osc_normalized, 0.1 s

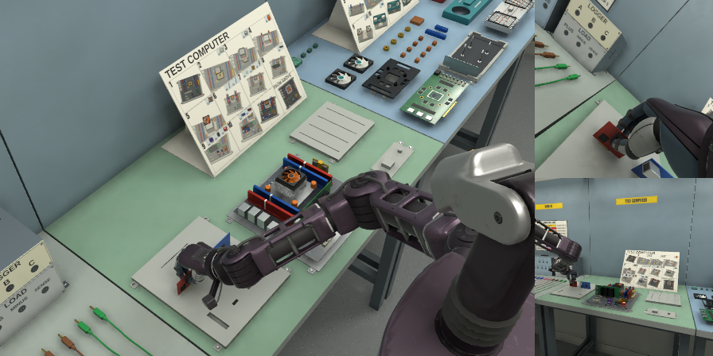R 577 -89 47, 28 0 -96, 96 0 28, 5, tips 13 30 105, 20 48 105, 5 48 105, -8 34 52, -17 33 47. Base. Camera 43 357 1043, 41 -56 -72, -80 -60 0

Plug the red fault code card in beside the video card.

[-0.003, -0.003, 0.046, 0.000, 0.000, 0.000, 1.00, 0.000, 0.000, 0.000, 0.000, 0.000, 0.000, 0.000, 0.000, 0.000, 0.000, 0.000, 0.000, -0.002, 0.000, -0.008, 0.000, 0.000, 0.000]
